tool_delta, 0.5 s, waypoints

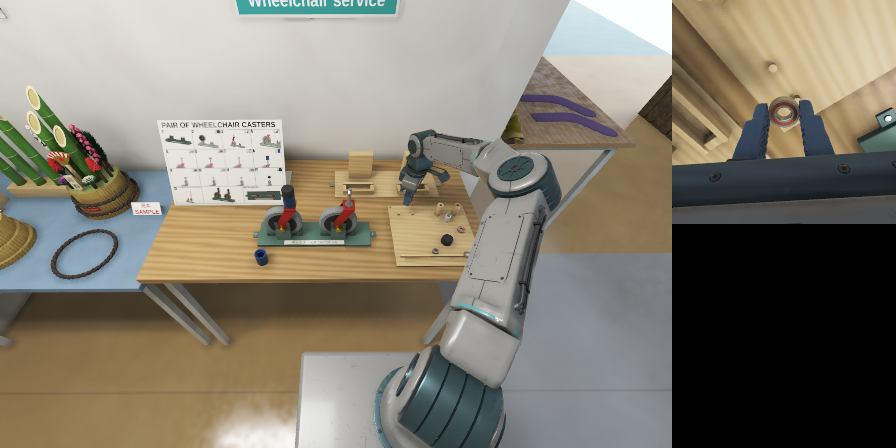R 249 721 695, 0 100 0, -50 0 -87, 27. Base. Head 0 51. Camera 799, 0 78 63, 100 0 0

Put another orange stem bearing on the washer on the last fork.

R437583381500500500490 B500500500
